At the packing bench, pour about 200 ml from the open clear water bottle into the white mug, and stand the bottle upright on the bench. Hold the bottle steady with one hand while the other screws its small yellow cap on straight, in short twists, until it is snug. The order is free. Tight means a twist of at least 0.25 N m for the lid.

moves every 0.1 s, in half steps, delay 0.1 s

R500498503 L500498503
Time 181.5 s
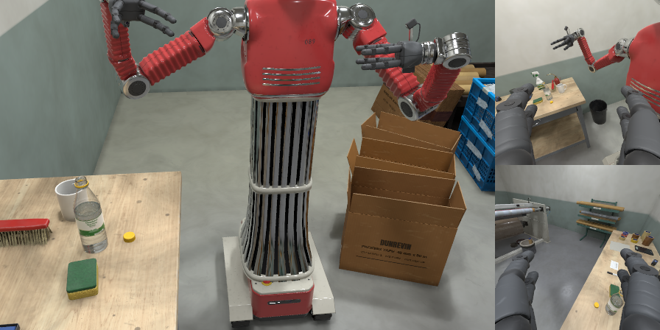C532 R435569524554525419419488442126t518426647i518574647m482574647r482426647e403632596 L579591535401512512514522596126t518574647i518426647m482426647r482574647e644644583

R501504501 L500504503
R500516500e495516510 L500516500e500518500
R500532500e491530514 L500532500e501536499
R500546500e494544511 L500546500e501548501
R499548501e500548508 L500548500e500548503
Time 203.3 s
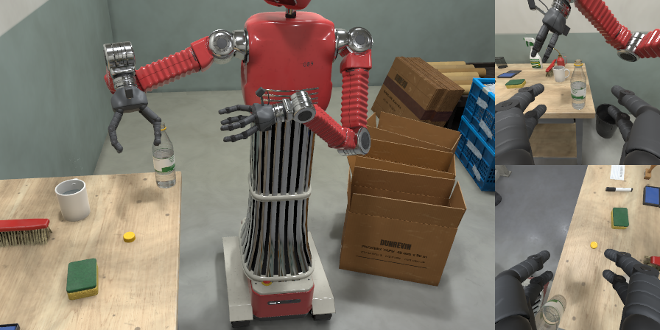C532 R427640494520585452407502464082t518451646i518549647m482549647r482451647e402637585 L481646539403521488488503599102t518559646i518441647m482441647r482559647e591682584

R492544437529502511500 L436528501503494497500e450504513
R491550436532504514500 L431534501501494499500
R489554440532504514500 L433540501501496499500e467496500
R490554441532504514500 L439544498501498499500e482490489
R493550447528502513500 L451544496e492486485
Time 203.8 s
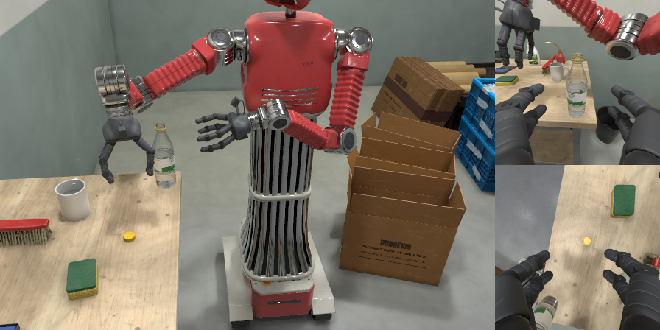C532 R424654478509597480405502468082t518451646i518549647m482549647r482451647e418632561 L463656538404522485484501599102t518559646i518441647m482441647r482559647e581681584

R494542454524502511500 L462538497e497486484
R493536466519502509500 L469534498e498490489
R497526473514502509500 L477526499e498492491
R499514484508500506500 L486514499e499494493
R500504494 Le500496497
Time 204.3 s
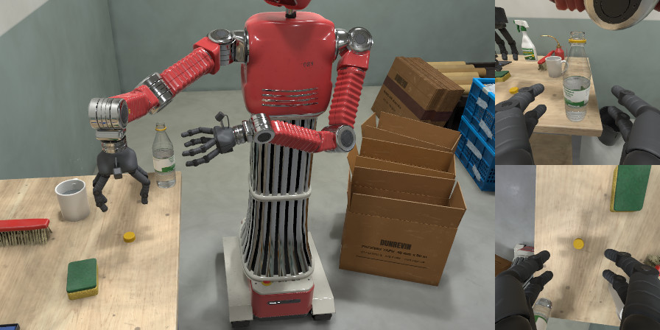C532 R422664468501600498405500470082t518451646i518549647m482549647r482451647e432624549 L454665537404523485484500599102t518559646i518441647m482441647r482559647e580678582

hold
hold
hold
hold
hold
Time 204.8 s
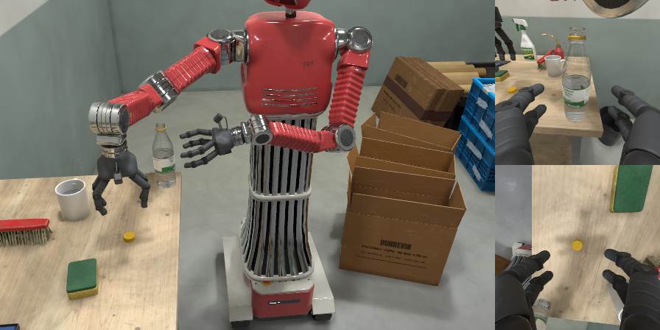C532 R422665467500600500405500470082t518451646i518549647m482549647r482451647e435622547 L454666537404523485484500599102t518559646i518441647m482441647r482559647e580678581

L500494503
hold
hold
hold
hold
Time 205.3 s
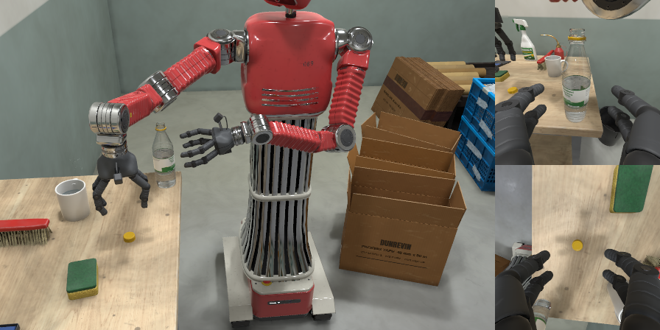C532 R422665467500600500405500470082t518451646i518549647m482549647r482451647e435622547 L454666537404523485484500599102t518559646i518441647m482441647r482559647e580678581

Re490490504
Re485484508
Re487484506
Re491484502
Re491484505
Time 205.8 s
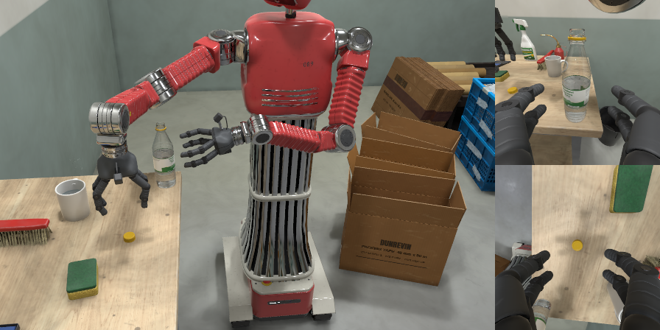C532 R422665467499600500405499469082t518451646i518549647m482549647r482451647e432619548 L453666537404523485484500599102t518559646i518441647m482441647r482559647e580678581

Re490480507
hold
Re494482503
Re494480503
Re494482505
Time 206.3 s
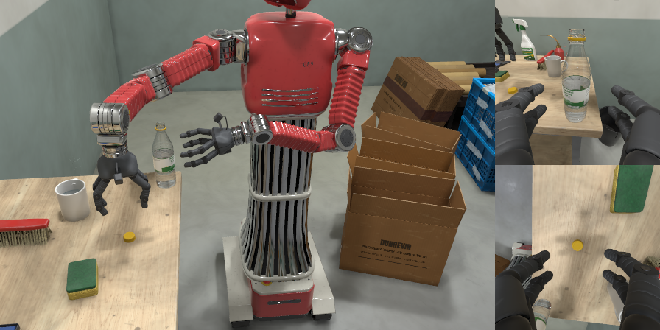C532 R422665467500600500405500469082t518451646i518549647m482549647r482451647e430615549 L454666537404523485484500599102t518559646i518441647m482441647r482559647e580678581

Re496482504
Re497478503
hold
Re498482504
Re500478500
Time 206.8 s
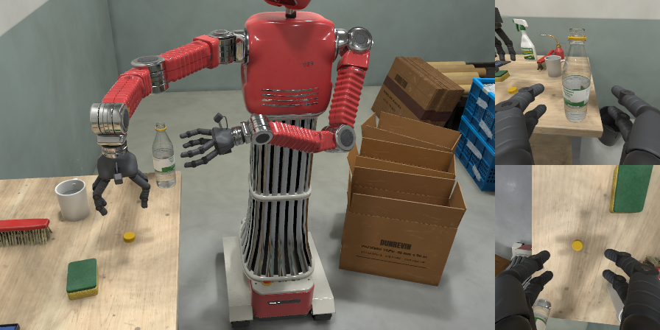C532 R422665467500600500405500470082t518451646i518549647m482549647r482451647e429609549 L454666537404523485484500599102t518559646i518441647m482441647r482559647e580678581

Re501478499
Re501480501
Re500480500
Re503482500 Le499500501
Re504482499 Le499502501
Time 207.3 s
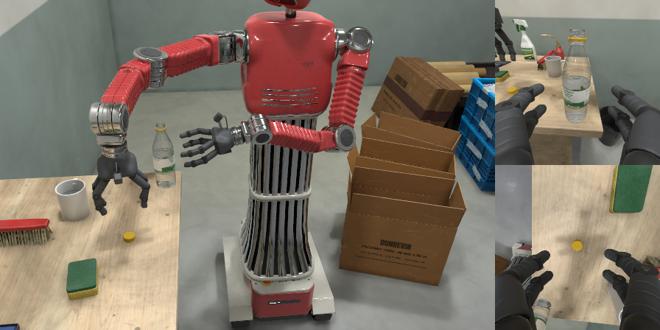C532 R422665467500600499405500470082t518451646i518549647m482549647r482451647e430604550 L453665537404523485484500599102t518559646i518441647m482441647r482559647e580678581

Re509480498
hold
hold
hold
Le504498496
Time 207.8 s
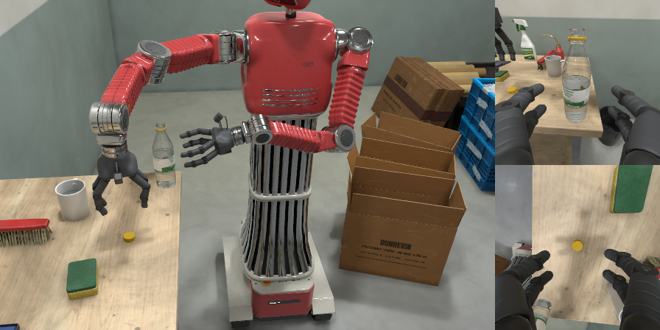C532 R422665467500600500405500470082t518451646i518549647m482549647r482451647e431600549 L454666537404523485484500599102t518559646i518441647m482441647r482559647e580678581

Le517486480
Le527474465
Le528468459
Le528464459
Le525462462
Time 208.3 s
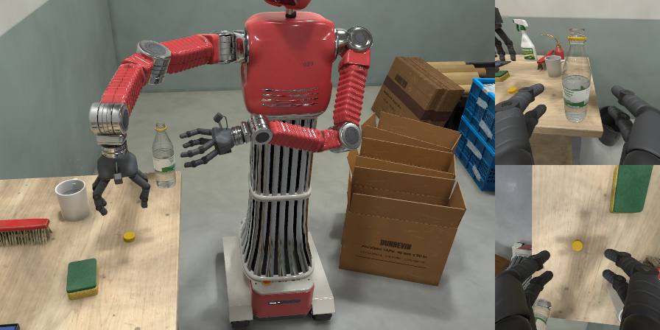C532 R422665467500600500405500470082t518451646i518549647m482549647r482451647e431600549 L454666537404523484484500599102t518559646i518441647m482441647r482559647e585671573

Rt500501500 Lt500498501e522458461
R500508503t500504500i500496500m500496500r500504500 L490500501t500494501i500503500m500503500r500497500e506468473
R500522503t500508500i500493500m500493500r500507500 L473504497t500491500i500506500m500506500r500494500e481480488
R499540501t500510500i500489500m500490500r500510500 L461508495t500489500i500510500m500510500r500490500e465488497
R497556500500502500500t500509500i500488500m500489500r500511500 L455510495500500500500i500511500m500511500r500489500e459488499
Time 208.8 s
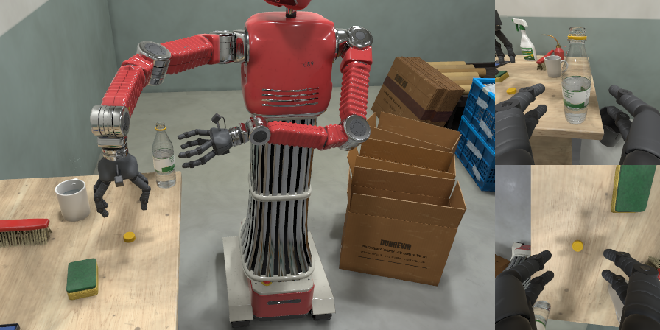C532 R422669467500600500405500470072t518456646i518545647m482545647r482455647e431603549 L450667536404523485484500599091t518552647i518445647m482445647r482555647e584664567

R499566501t500509500i500488500m500488500r500512500 L454510493t500495500i500504500m500504500r500496500e455486501
R499564501t500510500i500488500m500488500r500512500 L455512492i500504500m500504500r500496500e455482501
R500558503t500511500i500488500m500488500r500512500 L461510495t500504500i500506500m500506500r500494500e462480499
R501550501t500503500i500494499m500494499r500506499 L472504496t500491500i500526497m500526497r500474497e473480494
R500536500t500515496i500478493m500478493r500522493 L485502498t500502500i500501500m500501500r500499500e486486494
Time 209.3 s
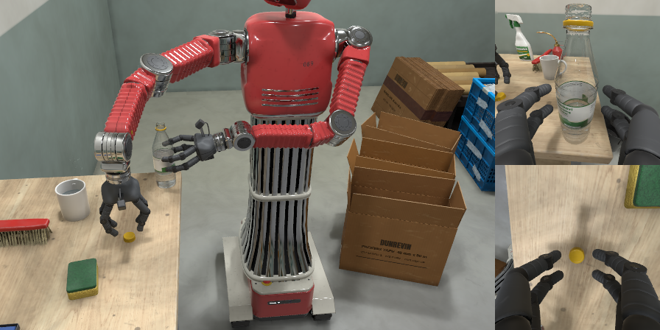C532 R421686468500600500404500470040t518472646i518527647m482528647r482472647e433612547 L438670534404522485484500599076t518547647i518455647m482455647r482545647e573659566

R500522500t500501500i500499500m500498500r500502500 Lt500499500e496494498
R501512501t500501501i500501501m500501501r500499501 Li500490500m500490500r500508500
R500504503t500508498i500490497m500489497r500511497 Lm500495500r500504500
R500500503t500500501i500503501m500503501r500497501 Li500499500m500499500
hold
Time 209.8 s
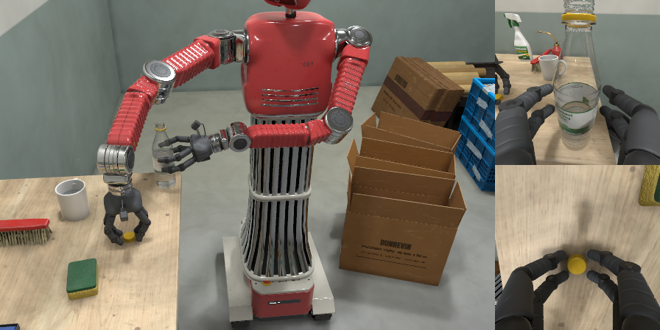C532 R422692467500600500405500470027t518477646i518520645m482520645r482480645e434614547 L437671534404523485484500599075t518545647i518455647m482455647r482545647e572658566

hold
hold
Ri500501501m500501501
Rt500503500i500497500m500497500r500503500 Lt500497500i500504500m500504500r500496500
R500496500t500504500i500496500m500496500 Lt500496500i500505500m500505500r500495500
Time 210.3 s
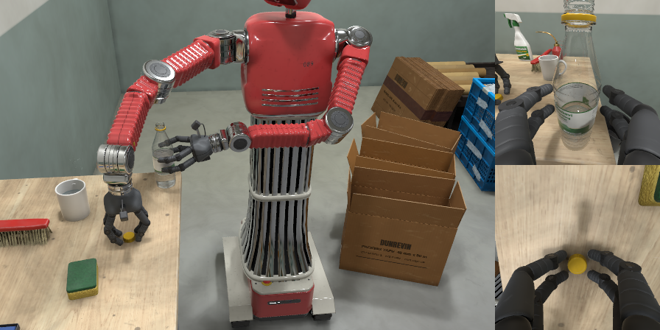C532 R422692467500600500405500470030t518477646i518523646m482523646r482477646e434614547 L437670534404522485484500599075t518545647i518455647m482455647r482546647e572658566

Rt500505500i500495500m500495500r500504500 Lt500496500
Rt500505500i500496500m500495500r500504500 Lt500496500i500505500m500505500r500495500
R500496503t500505500i500496500m500496500r500504500 Lt500495500i500505500m500505500r500495500
Rt500505500i500495500m500495500r500504500 Lt500495500i500505500m500505500r500495500
Rt500505500m500495500r500504500 Lt500495500i500505500m500505500r500495500
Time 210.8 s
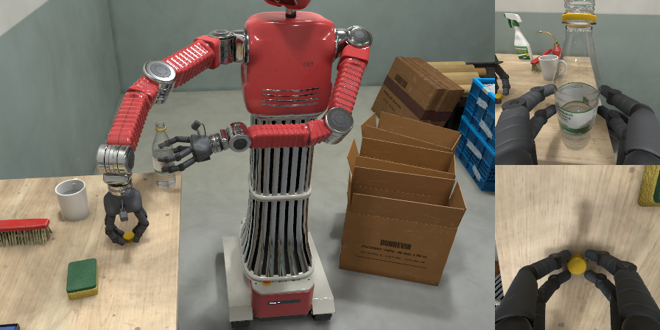C532 R422692467500600500405500470017t518484646i518517646m482517646r482483646e434614547 L437670534404522485484500599061t518539647i518462647m482461647r482539647e572658566

Rt500505500i500495500m500495500r500504500 Lt500495500i500500499m500499500r500500499
Rt500505500i500495500m500495500r500504500 Lt500497499i500505499m500505499r500496499
Rt500499500i500495500m500501500r500504500 Lt500491498i500515498m500515498r500486498
Rt500501499i500499499m500499499r500500501 Lt500485497i500525495m500525495r500477496
Rt500507497i500491496m500490496r500508497 Lt500483496i500526494m500526494r500475495
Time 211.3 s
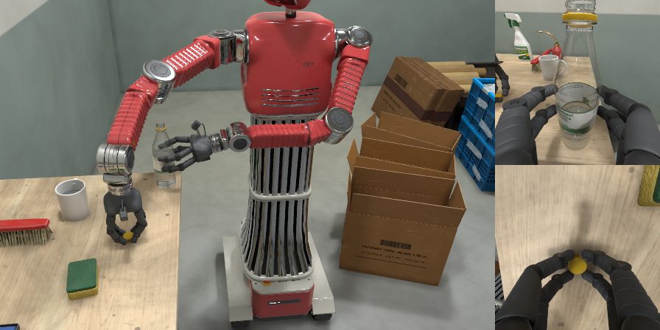C532 R421691467500600500405500470009t518487647i518512647m482514647r482487647e434614547 L437671534404523485484500599055t518535647i518464646m482463647r482537646e572658566

Rt500514494i500483492m500481492r500516492 Li500524494m500524494
Rt500517492i500478488m500476488r500522488
Ri500479490m500478489r500521490
Rr500519491
R500492503t499513494i500481491
